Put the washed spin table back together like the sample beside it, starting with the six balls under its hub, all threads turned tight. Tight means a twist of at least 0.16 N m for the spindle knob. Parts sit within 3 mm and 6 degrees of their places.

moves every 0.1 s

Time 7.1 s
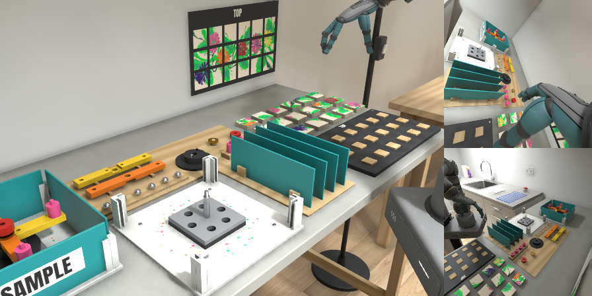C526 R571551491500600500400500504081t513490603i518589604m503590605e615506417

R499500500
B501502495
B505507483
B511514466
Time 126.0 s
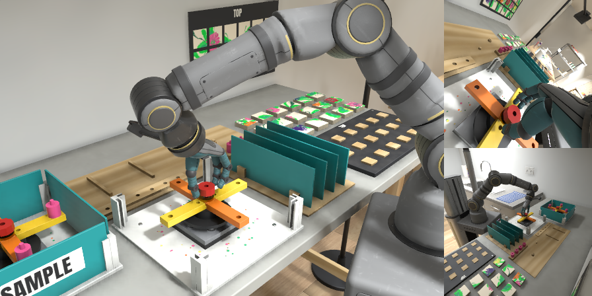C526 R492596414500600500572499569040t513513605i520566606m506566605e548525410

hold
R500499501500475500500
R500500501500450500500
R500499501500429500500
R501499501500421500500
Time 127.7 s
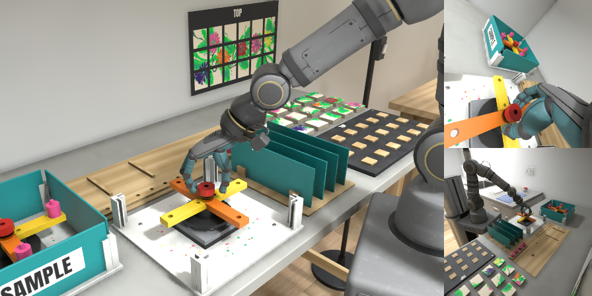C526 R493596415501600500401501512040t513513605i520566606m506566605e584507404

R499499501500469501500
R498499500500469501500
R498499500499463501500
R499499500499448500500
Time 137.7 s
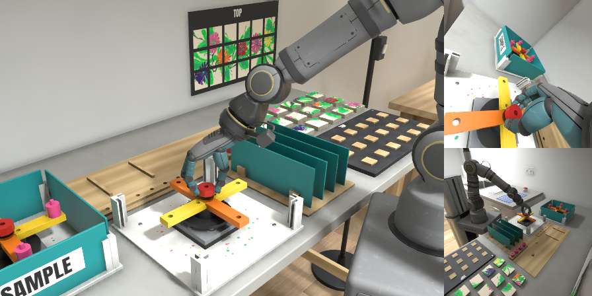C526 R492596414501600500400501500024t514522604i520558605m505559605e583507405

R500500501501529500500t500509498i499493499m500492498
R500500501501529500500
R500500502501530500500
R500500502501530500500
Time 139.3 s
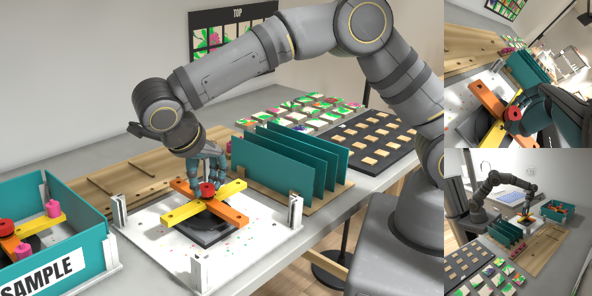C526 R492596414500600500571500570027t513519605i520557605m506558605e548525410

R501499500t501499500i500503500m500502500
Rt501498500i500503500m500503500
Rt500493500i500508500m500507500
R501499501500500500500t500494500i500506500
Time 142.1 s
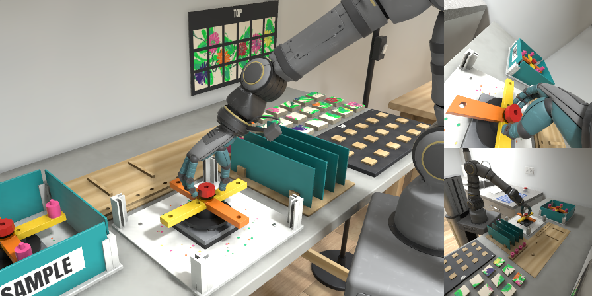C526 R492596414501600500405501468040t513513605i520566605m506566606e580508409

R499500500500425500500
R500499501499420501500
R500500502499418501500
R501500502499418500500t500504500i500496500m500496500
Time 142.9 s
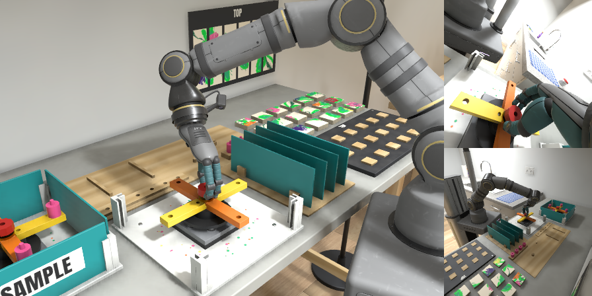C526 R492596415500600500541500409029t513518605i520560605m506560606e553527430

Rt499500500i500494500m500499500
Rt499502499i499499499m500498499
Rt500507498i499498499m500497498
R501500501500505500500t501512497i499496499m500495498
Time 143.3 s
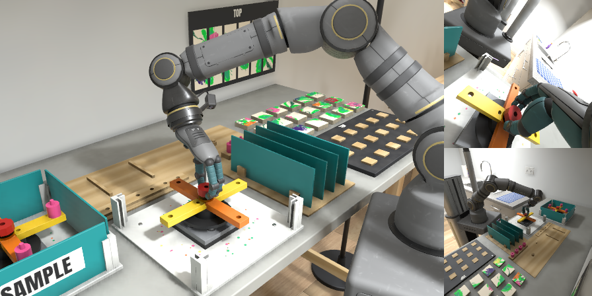C526 R492596414500600500550500413027t513519605i520558605m506559606e551529430

R501499501500527500500t501513497i499495499m500494498
R501499500500551500500
R501499500500571500500i499495499
R501499500500579500500
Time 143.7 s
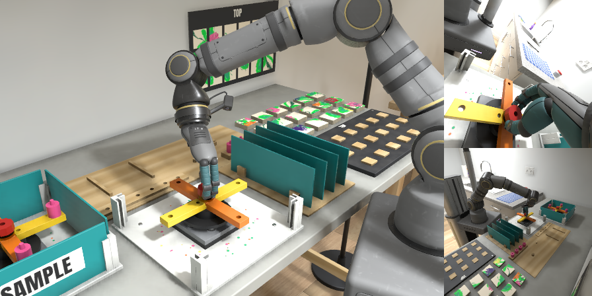C526 R492596414500600500511500401025t512520604i520557605m506558605e558523429

R500499501500582500500
R500499501500583500500
R500499501500583500500
R501499502500580501500
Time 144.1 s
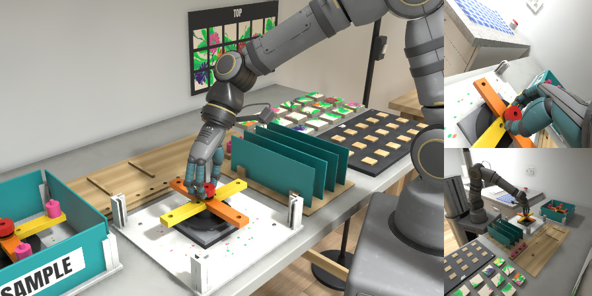C526 R492596414501600500430501429025t512520604i520557605m506558605e574511418

R501499502500566501500
R501499502500550501500
R501499502500538500500
R501500502500532500500t503511498m499493498
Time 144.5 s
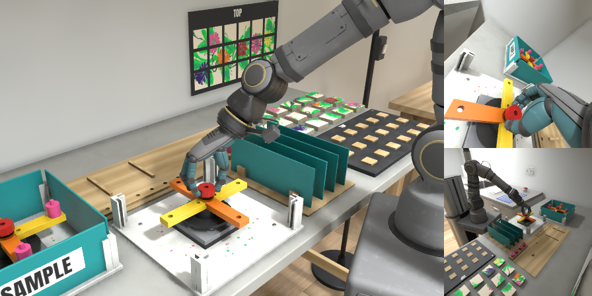C526 R492596414501600500401501485025t513521604i520558606m506559605e582507407

R501499501501531500500
R500499501500530500500
R500499500500529500500
R500500501500529500500t500509498i499492498
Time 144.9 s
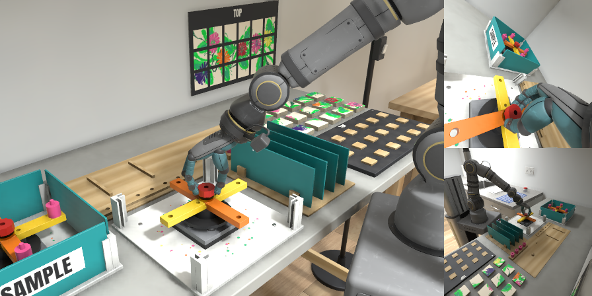C526 R492596414501600499402501518025t514522605i520559606m505559605e584507404

R500500501501529500500
R500499501501530500500
R500499502501533500500
R500500502501547500500
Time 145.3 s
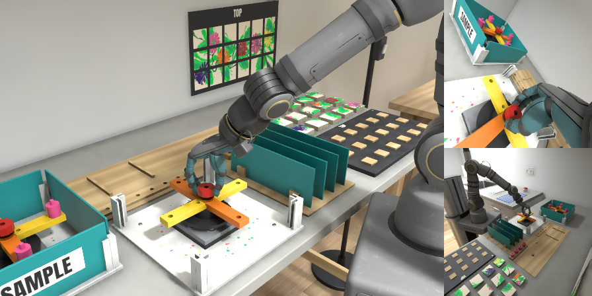C526 R492596414501600499412501548024t513522605i520559605m505559605e583507404

R500499502501563500500
R500499502502575500500
R500499502502581500500
R500499502502582500500
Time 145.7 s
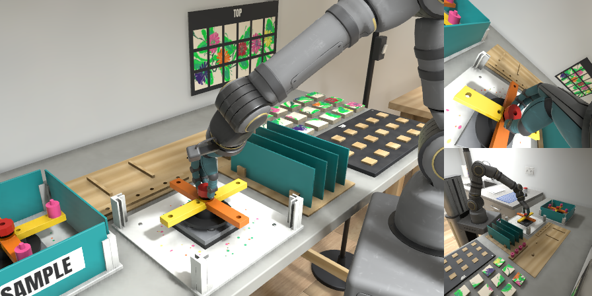C526 R492596414500600499466501594024t513521605i520558605m505558605e570510407

R501499502502582500500
R501500501501582499500
R501499501501576499500t501508498i499497499m500497499
R501499501501555499500t500503500i500499500m500499500
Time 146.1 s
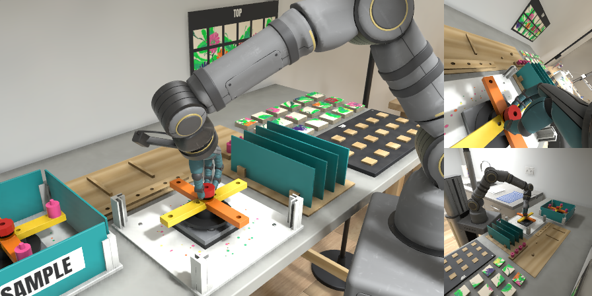C526 R492597414499600499551501586025t513520605i520557605m505557605e552521408

R501498501t501500500i500501500m500501500
Rt501499500i500502500m500502500
R501498501500503500500t501499500i500503500m500502500
Rt501498500i500503500m500503500
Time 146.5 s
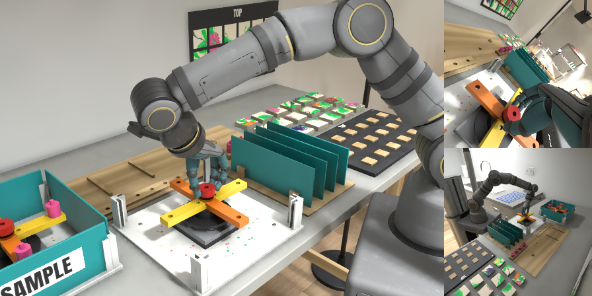C526 R492596414500600500572500569029t513518605i520559605m505559605e548524409

Rt500494499i500506500m500506500
Rt500493499m500506500
Rt500496499i500504500
Rt500499500
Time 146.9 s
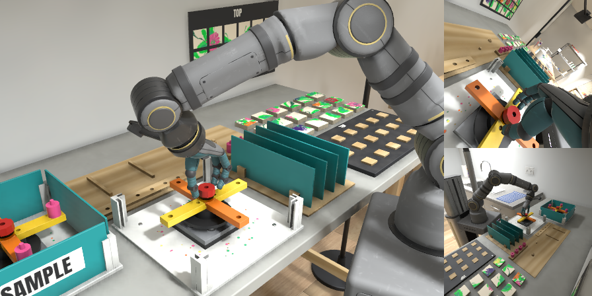C526 R492596414500600500572500569040t513512604i520565605m505565605e548524409

R500500501500484500500e507494502
R500500501500461500500
R500500500500438500500t500501500
R501499500500424500500
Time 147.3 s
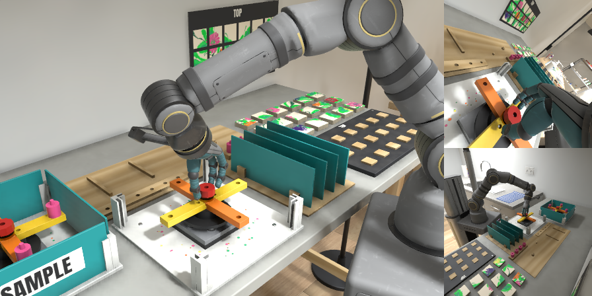C526 R492596415500600500548500588040t513512605i520565605m505566605e552520409

R501499500500419500500
R501499500500418500500
R501500500500418500500
R502500500500418499500
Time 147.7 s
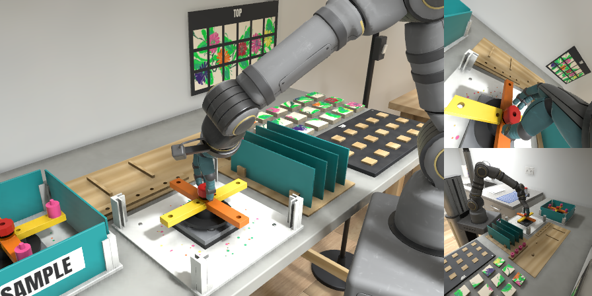C526 R492596414500600500463500593040t513513604i520565605m505566605e571510407

R502500500500428500500
R501499500500443500500
R499499501500458501500
R498499501500466501500
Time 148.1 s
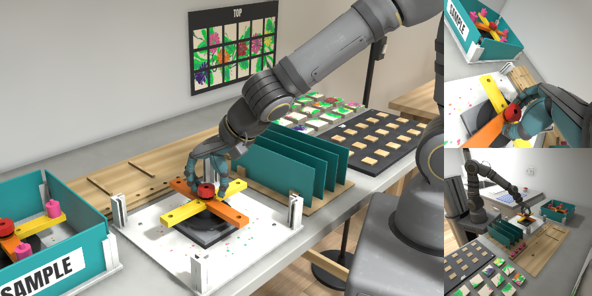C526 R493596414501600500412501547040t513513604i520565605m505566605e583507404

R499499502500469501500
R499500502500470501500
R499499502500470500500
R499499502500470500500
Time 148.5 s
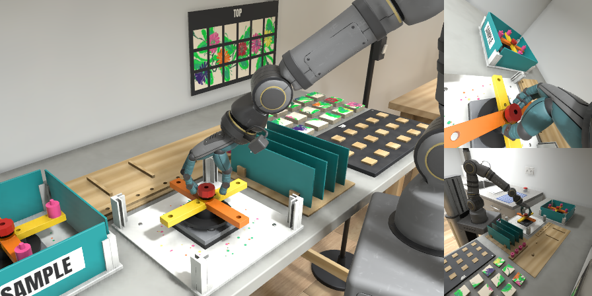C526 R493596414501600500401501516040t513513604i520565605m505566605e584507404

R499499501500469500500
R499500500499469501500
R498499499499468501500
R498499500499458501500
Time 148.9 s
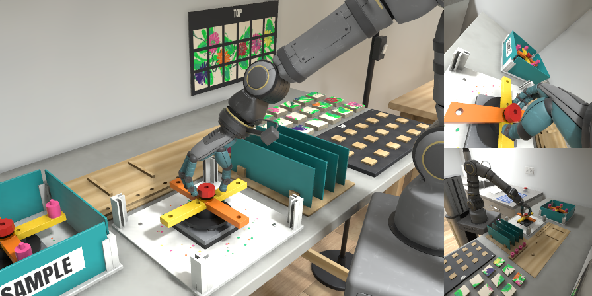C526 R492596415501600500401501483040t513513604i520565605m505566605e582507407

R499499500500442500500
R499500500500429501500e467517544
R500500501499421501500
R500500501499419501500
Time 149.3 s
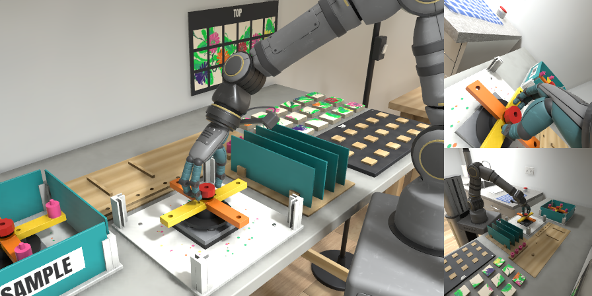C526 R492596414501600501434501425040t513513604i520565605m505566605e573511418

R501500502499418500500t500501500i500499500m500499500
R501500502500418500500t500505500i500495500m500495500
R501501502500419499500
R500500502500436499500t500505500i500495500m500495500
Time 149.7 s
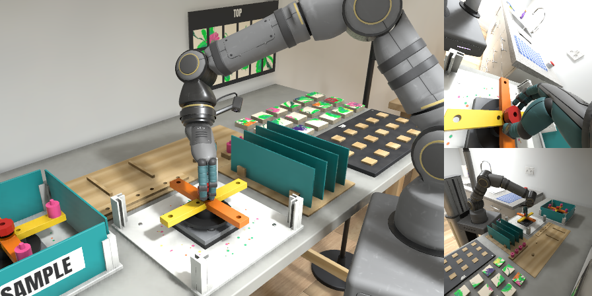C526 R492596414499600500517500401034t513516604i520562605m505562605e558523429

R500500501500461499500t500504500i500495500m500495500
R500499501500483499500t500504500i500495500m500495500
Rt500504500i500495500m500495500
R501499501500499500500t499500500i500499500m500499500
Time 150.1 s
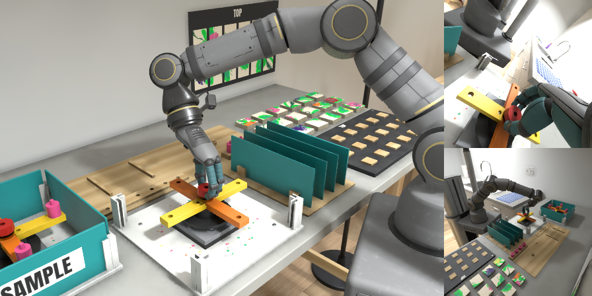C526 R492596414500600500550500413026t513519605i520557606m505558606e551529430

Rt500504499i499498499m500498498
R501500501500518500500t500508498i499497499m500496498
R500500500500542500500t501511498i499495499m500494498
R500499500500565500500
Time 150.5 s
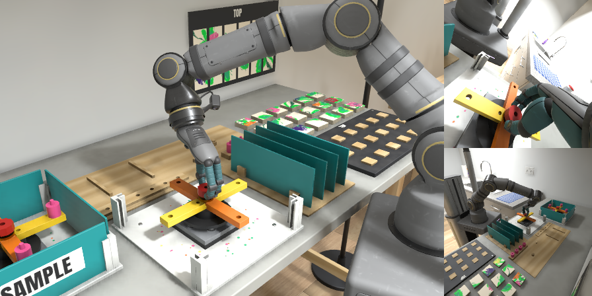C526 R492597414500600500537500407025t512520604i520557605m505558605e554527430

R500499500500577500500t501510498i499495499m500494498
R500499501500581500500t501511498m500494498
R500499501500582500500
R500500502500582500500
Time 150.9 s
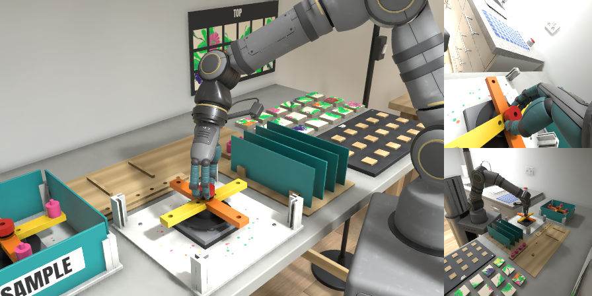C526 R492596414501600500455500411024t512520605i520556605m505557605e569515423

R500500502501582500500
R501500502500571501500
R501499502500555501500
R501500502500541501500
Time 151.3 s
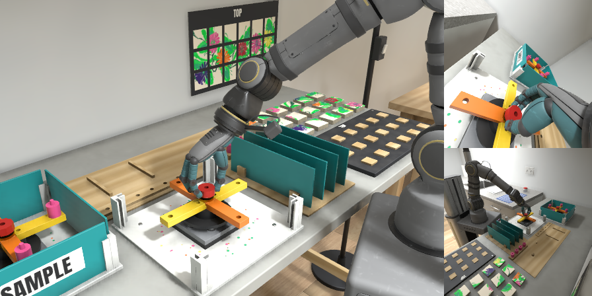C526 R492597414501600500404501471024t512521605i520557605m505558605e580508409

R501500502500533500500
R501500502501530500500
R501500501501529500500t501508498i499493499m500492498
R500500501501529500500
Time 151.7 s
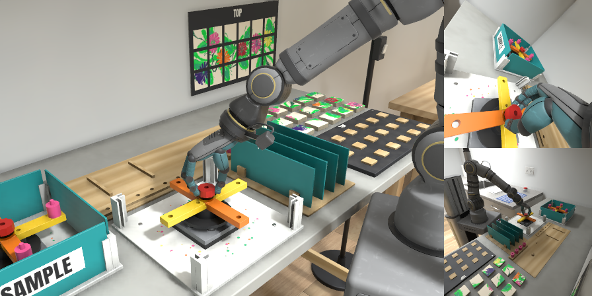C526 R492597414501600500400501506024t513522604i520558606m505559606e583507405

R500500501500529500500
R500500501500529500500
R500500502501529500500
R500500502501529500500
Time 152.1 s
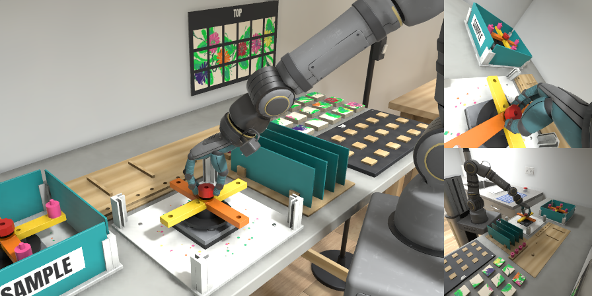C526 R492597414500600499407501537024t513522604i520558606m506559606e583507404

R500500502501539499500
R500500502501554499500
R500500502501569499500
R500500502502578500500
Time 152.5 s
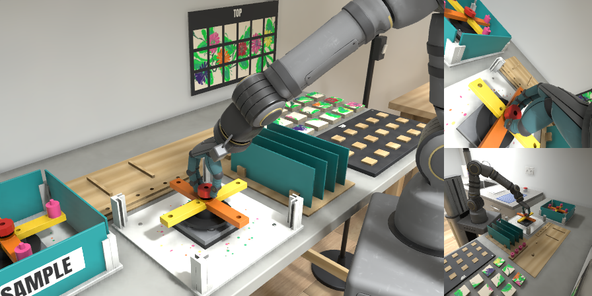C526 R492597414501600498430502571024t514522604i520558606m506558606e577508405

R501500502502582500500
R501500501502583499500
R501500501501583499500
R501500500501582498500i499495498m499495498
